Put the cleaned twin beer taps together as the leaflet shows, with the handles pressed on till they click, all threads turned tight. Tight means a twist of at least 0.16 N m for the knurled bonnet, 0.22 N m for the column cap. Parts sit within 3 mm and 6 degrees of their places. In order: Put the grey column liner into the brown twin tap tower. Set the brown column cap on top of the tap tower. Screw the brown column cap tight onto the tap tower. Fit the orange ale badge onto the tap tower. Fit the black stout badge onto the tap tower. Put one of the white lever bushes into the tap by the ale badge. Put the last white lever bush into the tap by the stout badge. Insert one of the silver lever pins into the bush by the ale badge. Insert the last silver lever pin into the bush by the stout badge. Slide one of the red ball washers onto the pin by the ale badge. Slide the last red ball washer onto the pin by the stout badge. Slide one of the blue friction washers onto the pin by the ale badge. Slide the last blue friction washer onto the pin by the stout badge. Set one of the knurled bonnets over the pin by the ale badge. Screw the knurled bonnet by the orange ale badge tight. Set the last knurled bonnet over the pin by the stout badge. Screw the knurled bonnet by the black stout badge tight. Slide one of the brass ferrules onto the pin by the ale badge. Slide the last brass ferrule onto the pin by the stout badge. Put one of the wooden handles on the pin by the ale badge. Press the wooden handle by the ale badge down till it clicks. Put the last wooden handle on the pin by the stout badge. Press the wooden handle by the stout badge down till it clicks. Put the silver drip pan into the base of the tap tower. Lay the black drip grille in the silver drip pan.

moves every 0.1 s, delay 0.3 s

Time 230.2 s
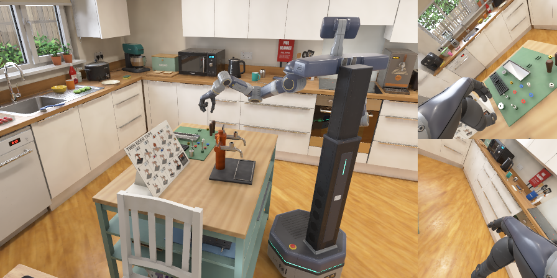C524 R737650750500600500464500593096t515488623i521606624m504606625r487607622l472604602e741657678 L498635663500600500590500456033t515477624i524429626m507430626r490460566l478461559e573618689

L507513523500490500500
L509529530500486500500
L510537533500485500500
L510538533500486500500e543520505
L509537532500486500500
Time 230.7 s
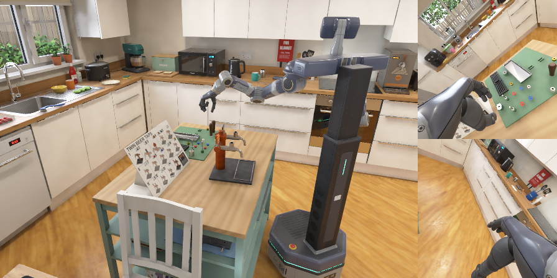C524 R737650750500600500464500593096t515488623i521606624m504606625r487607622l472604602e741657678 L500642673500600500596500470033t515477624i524429626m507430626r490460566l478461559e584624693

L508537532500485500500
L508538532500485500500
L509538532500485500500
L509538533500485501500
L509538533500485501500
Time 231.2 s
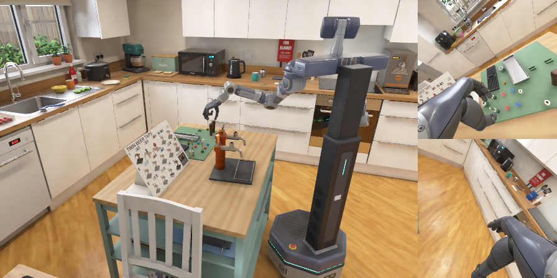C524 R737650750500600500464500593096t515488623i521606624m504606625r487607622l472604602e741657678 L504661689500600500600500495033t515477624i524429626m507430626r490460566l478461559e604633694

L509537532501486500500
L508537532501486500500
L507536530500486500500
L506533526500487500500e489496503
L505528517501491500500e490497502
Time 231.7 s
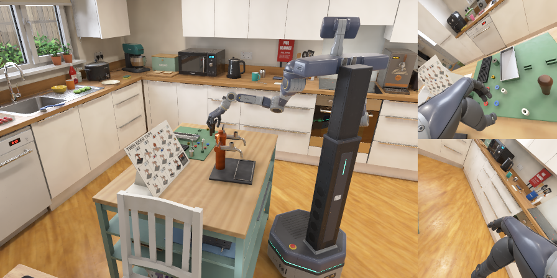C524 R737650750500600500464500593096t515488623i521606624m504606625r487607622l472604602e741657678 L509682708500600500597500522033t515477624i524429626m507430626r490460566l478461559e610636692

L503520508501496500500
L501510502
hold
hold
L500500499
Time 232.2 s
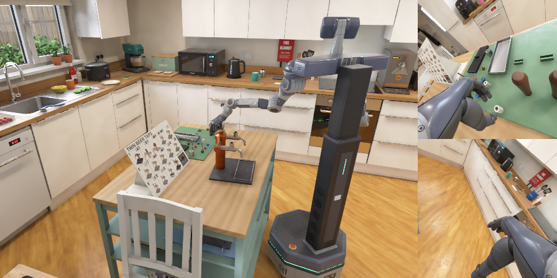C524 R737650750500600500464500593096t515488623i521606624m504606625r487607622l472604602e741657678 L512698719500600500593500538033t515477624i524429626m507430626r490460566l478461559e606636692

hold
L500501499
L500506499500499500500
L500513499
L500515499
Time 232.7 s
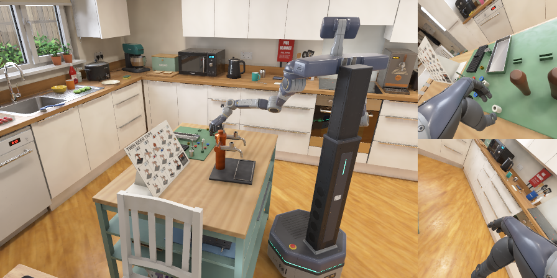C524 R737650750500600500464500593096t515488623i521606624m504606625r487607622l472604602e741657678 L512698719500600500593500538033t515477624i524429626m507430626r490460566l478461559e606636692

L500513499
L500507500
hold
L500499499
hold
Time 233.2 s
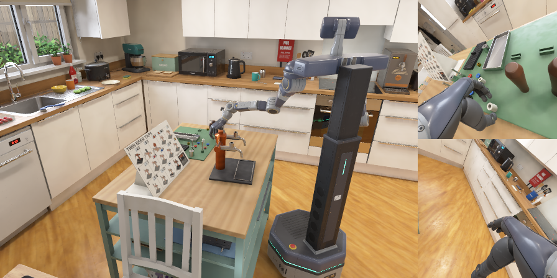C524 R737650750500600500464500593096t515488623i521606624m504606625r487607622l472604602e741657678 L512705719500600500592500538033t515477624i524429626m507430626r490460566l478461559e604637691

Lt500495500i500505500m500505500
Lt500494500i500506500m500506500
Li500506500m500506500
Lt500495500i500506500m500506500
Lt500496500i500506500m500506500
Lt500496500i500506500m500506500
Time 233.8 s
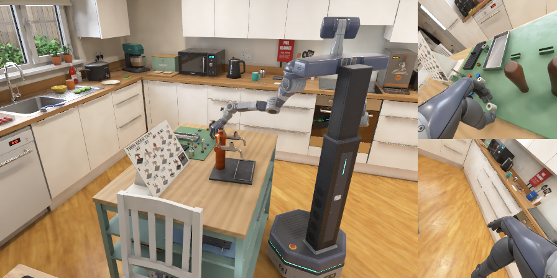C524 R737650750500600500464500593096t515488623i521606624m504606625r487607622l472604602e741657678 L511705719500600500592500538022t515472624i524435626m507435626r490460566l478461559e604637691

Lt500495500i500506500m500506500
Lt500495500i500506500m500506500
Lt500500499i500506500m500501500
Lt500496499i499502499m499503498
Lt500491497i498503498m499505497r500500499l501500499
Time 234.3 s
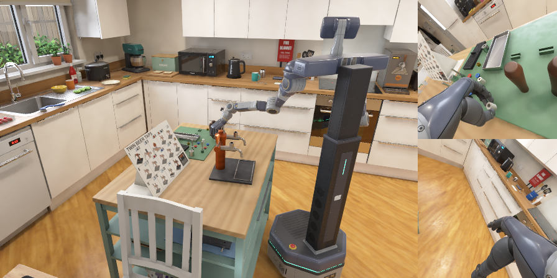C524 R737650750500600500464500593096t515488623i521606624m504606625r487607622l472604602e741657678 L511705719500600500592500538010t515468625i524443626m507443626r490460566l478461559e604637691

Lt501487496i498503498m499506497r500500497l501500497
Lt501490497m500504498
Lr500500497
Lt500492498r500500497l501500498
L500498499l501500498
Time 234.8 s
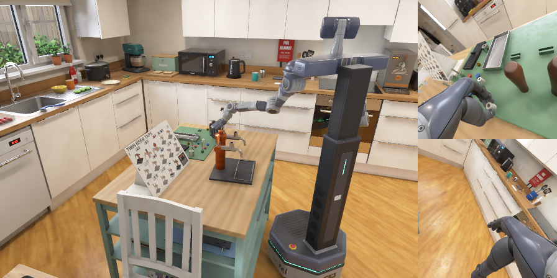C524 R737650750500600500464500593096t515488623i521606624m504606625r487607622l472604602e741657678 L511705719500600500592500538008t515466624i523443626m506444626r490460563l479460557e604637691

L500496499r500500497l500500498
L501486498r500500497l500500498
L501475495
L502464485500498499500r500499498l500499498e512493508
L503458474499496498500e513492509
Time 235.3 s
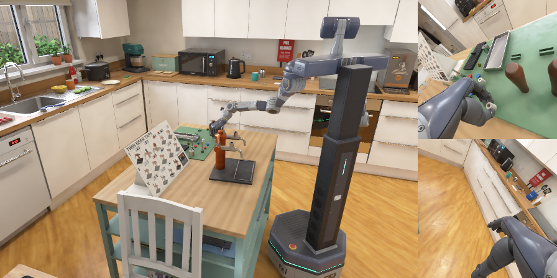C524 R737650750500600500464500593096t515488623i521606624m504606625r487607622l472604602e741657678 L512702719500600500592500538008t515467624i523443626m506444625r490460560l479460554e605637691

L505460465498494497500e511494507
L505464459498493497500t499490497i499506498m500505498r499499499l500499499e508495505
L505466457498493497500t499489497m500506498
L505466456498493497500t500488497l500499499
L505466457498493497500r500499499
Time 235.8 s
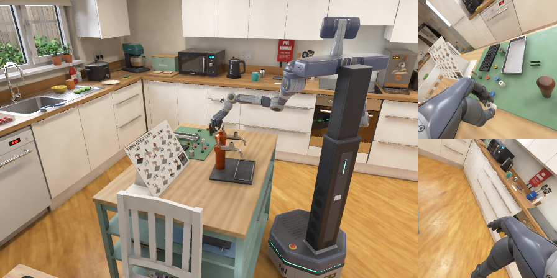C524 R737650750500600500464500593096t515488623i521606624m504606625r487607622l472604602e741657678 L514681704503600498589498546008t515467624i523443626m506444625r490459558l479459552e611634695

L505466457497493496500m499506497
L505466457497493497500r500499499e491488507
L505467457497493497500e489487508
L505467457497493497500e485487507
L505466457497493497500
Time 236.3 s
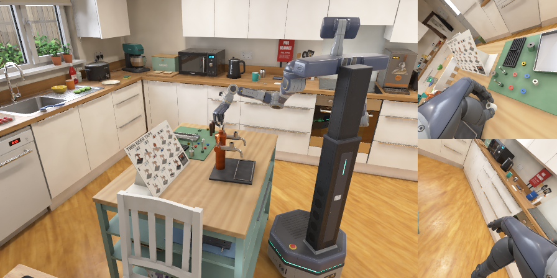C524 R737650750500600500464500593096t515488623i521606624m504606625r487607622l472604602e741657678 L517662680509599495582495558008t515466624i524444626m506444626r490458556l478458551e610630697

L505467456497493497500t500492497i499504498m500504498r500499500
L505468455497493497500
L505471454497493497500
L506475452497492498500t500492498e474487499
L506480449496492498500e473489496
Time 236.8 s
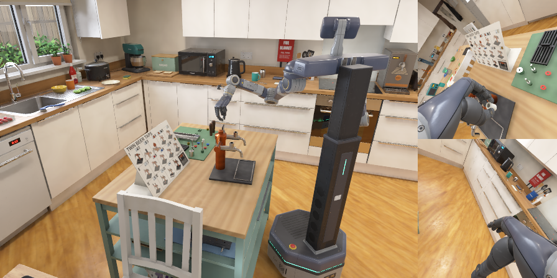C524 R737650750500600500464500593096t515488623i521606624m504606625r487607622l472604602e741657678 L520644656516598492573494568008t515466624i524444625m506443626r490457556l478458551e599623700

L506485448496492497500e472493492
L506493447496492497500e472497488
L507500446496491497500t500490497m500505498e473501485
L507506446495491497500t500489497i499505499e475505483
L507510447495492498500t500490497e478508481
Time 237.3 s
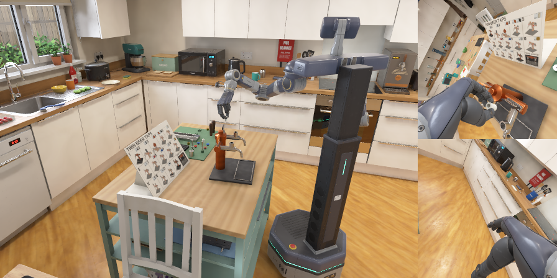C524 R737650750500600500464500593096t515488623i521606624m504606625r487607622l472604602e741657678 L524634628522597489561495579008t515467624i524444625m506444626r490457556l478458551e584618696

L506513450495493498500t500490497e480509479
L506515455496493498500t501489497i499506498m500507497
L504517470497495499500
L502518485t500490497i499505498m500506497
L501511495
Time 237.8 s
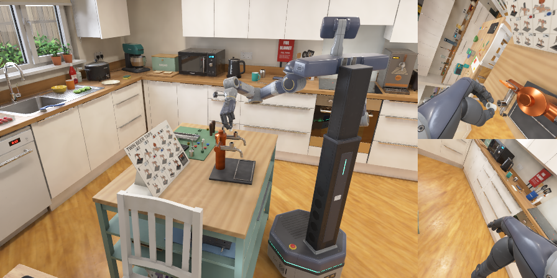C524 R737650750500600500464500593096t515488623i521606624m504606625r487607622l472604602e741657678 L528640600530594485548499588008t515466624i524444626m506443626r490457556l478458551e571621685

L501503499
hold
hold
L501505499499500500500
L501511500
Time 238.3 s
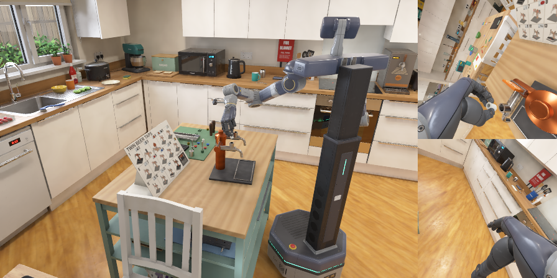C524 R737650750500600500464500593096t515488623i521606624m504606625r487607622l472604602e741657678 L529645597530594484546500589008t515466624i524444625m506444625r490457556l478458551e571624683

L500513500499500500500
L500512500
L501508500499500500500
L501504500
L500502500
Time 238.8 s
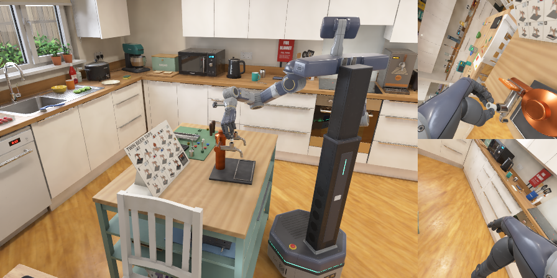C524 R737650750500600500464500593096t515488623i521606624m504606625r487607622l472604602e741657678 L529650597530594483546502589008t515466624i524444625m506444625r490457556l478458551e574628683

hold
L499501499
hold
L499500499
hold
